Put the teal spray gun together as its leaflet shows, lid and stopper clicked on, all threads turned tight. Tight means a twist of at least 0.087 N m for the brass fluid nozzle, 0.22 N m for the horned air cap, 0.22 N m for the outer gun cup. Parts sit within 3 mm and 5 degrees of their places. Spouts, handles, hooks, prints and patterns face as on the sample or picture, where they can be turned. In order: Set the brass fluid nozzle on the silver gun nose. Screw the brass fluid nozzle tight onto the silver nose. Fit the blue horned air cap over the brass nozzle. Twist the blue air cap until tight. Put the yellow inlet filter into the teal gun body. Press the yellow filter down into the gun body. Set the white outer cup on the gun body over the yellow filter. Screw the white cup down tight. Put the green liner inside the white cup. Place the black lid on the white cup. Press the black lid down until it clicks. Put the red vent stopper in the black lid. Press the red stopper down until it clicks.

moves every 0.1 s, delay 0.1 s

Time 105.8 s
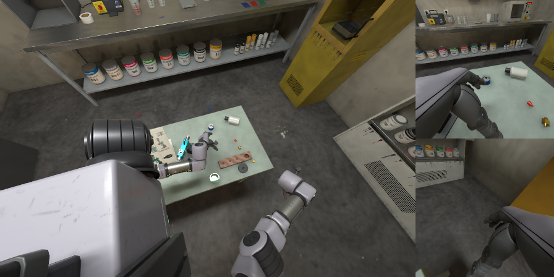C565 R609706271505595529562520424096t515488623i526605624m505606625r484606622l460602603e537624221 L509706344552585511534491407096t515512623i526395624m505394625r484394622l460398603e421648280 E572565

hold
E493500
E474501
E446502
E414504
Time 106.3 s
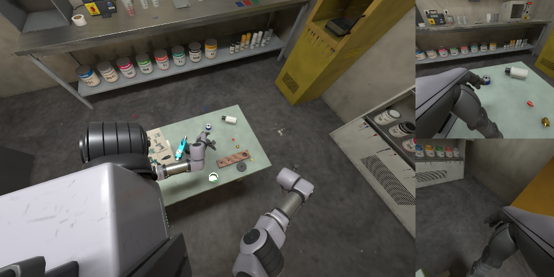C565 R608706274504595530565520426096t515488623i526605624m505606625r484606622l460602603e537624222 L506706344552585512538491408096t515512623i526395624m505394625r484394622l460398603e419648278 E564565

E386505
E363506
E347507
E339507
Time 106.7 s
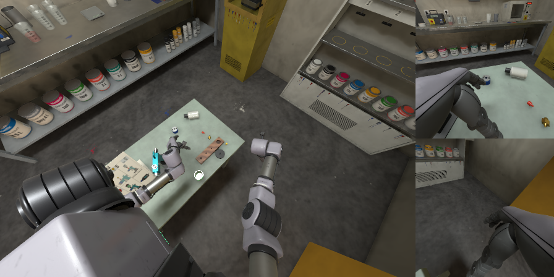C566 R585705314491595529590520462096t515488623i526605624m505606625r484606622l460602603e543623236 L462705332541585534574491433096t515512623i526395624m505394625r484394622l460398603e413647235 E530567

E341507
E350507
E369506
E393505
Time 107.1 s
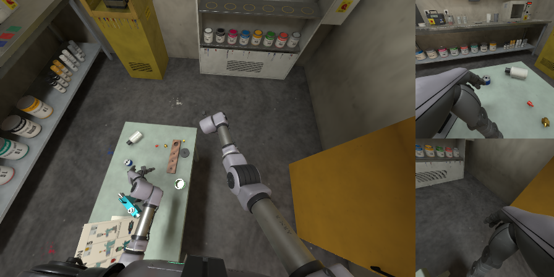C567 R508705349475595516594520528096t515488623i526605624m505606625r484606622l460602603e526623263 L403704285510585552599491496096t515512623i526395624m505394625r484394622l460398603e427647179 E497568

E424503
E457502
hold
hold
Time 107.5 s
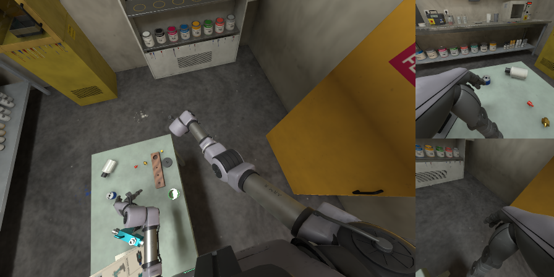C569 R468704348471595506576520562096t515488623i526605624m505606625r484606622l460602603e518622274 L395703248490585552594491534096t515512623i526395624m505394625r484394622l460398603e458646159 E482569

hold
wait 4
Rm500491500r500498500
Rm500470494r502475500l502490504
Rm500448474r505445484l508461504
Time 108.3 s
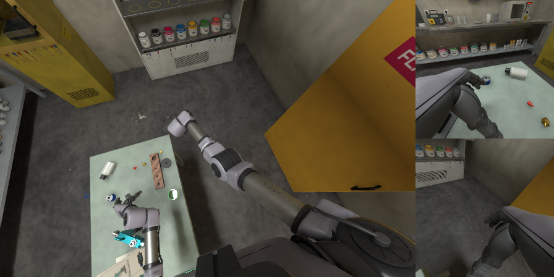C569 R466704347470595505575520564096t515488623i526605624m505600625r484604622l460602603e517622275 L395703246488585552593491536096t515512623i526395624m505394625r484394622l460398603e460646158 E482569

Ri500499500m500450454r504442458l512440482
Rm500471458r502464446l510450455
Rr500488466l504478458
Ri500501500m500499492
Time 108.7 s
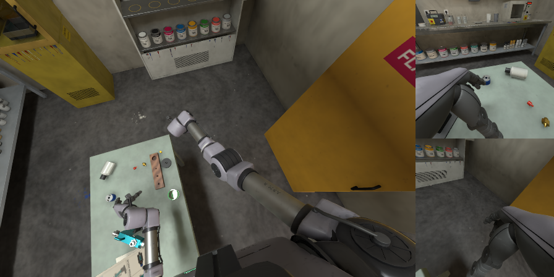C569 R466704347470595505575520564071t515488623i526604625m505544579r489540574l473537575e517622275 L395703246488585552593491536096t515512623i526395624m505394625r484394622l460398603e460646158 E482569

Rr500500495l500499494
R503500503501501500500t500502500i499493501m500500499l500500495 L499498501501501500500
R513502513505504501500t500505501i499489501 L497489505503503502500
R526504524510506501500t500508501i499488500l500501498 L495479510506505504500
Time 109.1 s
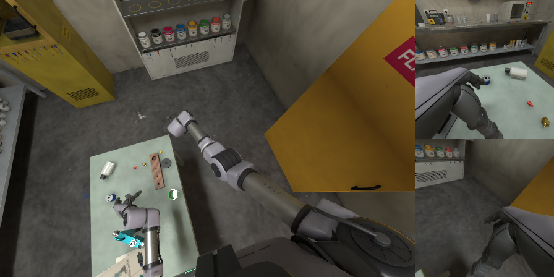C569 R468704349470595509576518562065t515490623i525598626m505544574r489540566l473538560e518622275 L394701247488584554594491534096t515512623i526395624m505394625r484394622l460398603e459646157 E482569

R538504533515508502500t500510501i499490498 L495466515510508506500
R543502537518510503500t500511500i499490493 L495457518512511507500
R546501537519509503500t500510496i499491490 L499452520513513507500
R548498538520508503500t500510491i499491487 L502449521514514507500
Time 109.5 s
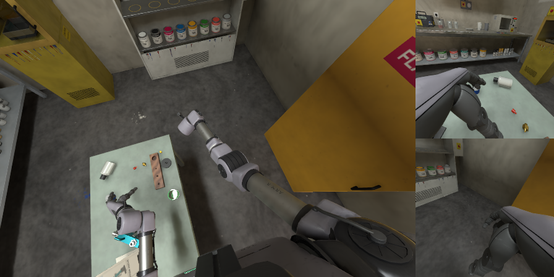C569 R486705366469588536583507555044t515504624i524583619m505544574r489540566l473538560e527629275 L393683255490572568598496518096t515512623i526395624m505394625r484394622l460398603e454643152 E482569

R551496535520507504500t500510487i499491491 L507448519514514507500
R551492532521505504500t500510488i499491495 L510449517513514507500
R553489529522504504500t500510493i500497499 L515450515512515506500
R554487527523502505500t500507497i500497500 L518449514512515506500
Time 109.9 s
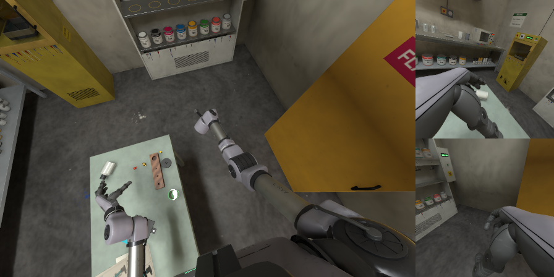C569 R506702380469573560587497549027t515516610i523573610m505544574r489540566l473538560e539635274 L396663262499559581600504499096t515512623i526395624m505394625r484394622l460398603e447639145 E482569

R555484523523498506500t500503499i500498500 L521451512512514506500
R556480520523494507500t500503500 L524452510512515505500
R553480511521489508500t500505499i499495498m500500499l500500499 L524458507511514504500
R547481504518485508500t500500499i500499500m500499500l500499500 L521464505509512504500
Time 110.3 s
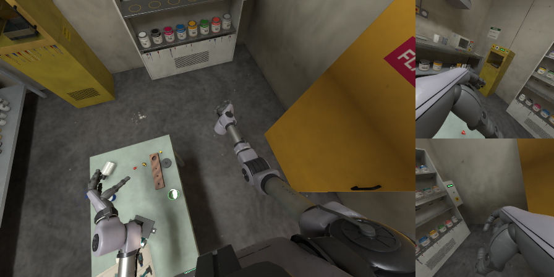C569 R531692391455542579584488554019t515522609i523570609m505544574r489540566l473538559e556641269 L408639268515543589596515476096t515512623i526395624m505394625r484394622l460398603e440634141 E482569

R542487496512482508500t500500499i500498499m500499500l500499500 L518471503507509503500
R534494487503480508500i500502501m500500501 L514479502505507502500
R527499482499480507500t500500501l500501500 L511485501504505501500
R519498486500485506500 L508490500503503501500
